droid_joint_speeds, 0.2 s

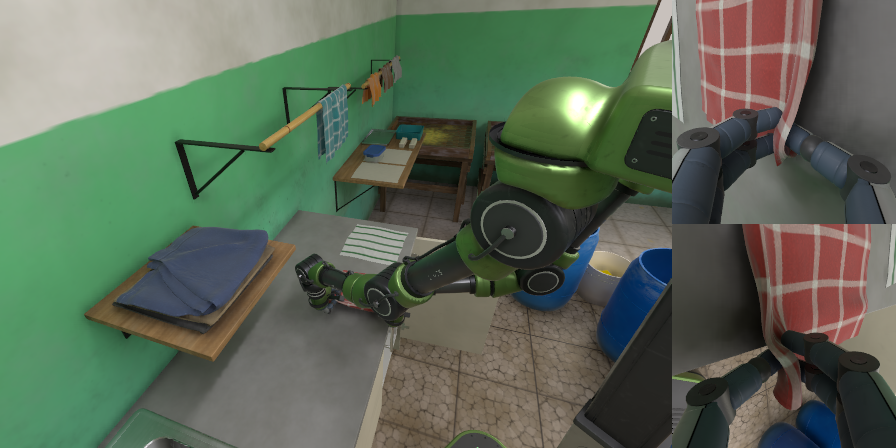R joints -48 15 68 -1 -77 98, 474 69 936, 48 -45 -76, 44 -62 65, 0, tips 0 -5 146, 12 6 148, -12 6 147. L joints 6 31 43 3 -79 -67, 647 192 934, 26 -61 -75, -44 62 -65, 0, tips 0 6 142, 12 -9 145, -12 -9 145. Torso joints 843. Base. Camera -87 647 1838, 69 -46 -56, -58 -81 -5

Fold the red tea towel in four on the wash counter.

[0.03, -0.01, 0.05, 0.00, -0.04, -0.03, 0.95, 0.000, -0.091, 0.024, 0.000, 0.077, 0.019, 0.000, 0.075, 0.020, -0.02, 0.02, 0.01, 0.00, -0.02, 0.02, 0.92, 0.000, 0.105, 0.031, 0.000, -0.081, 0.021, 0.000, -0.082, 0.022, 0.000, 0.000, 0.000, 0.00]
